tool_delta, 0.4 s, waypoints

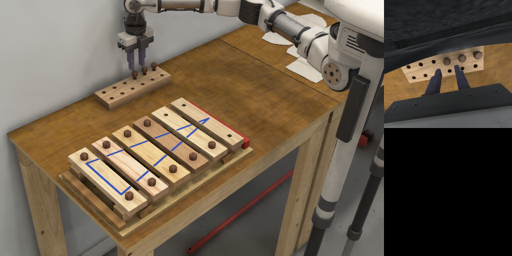R -145 901 1444, 0 100 0, 72 0 70, 31. Base. Camera 994, 3 63 78, 100 -4 0

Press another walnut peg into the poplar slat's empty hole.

R502500503500500500500 B500500500
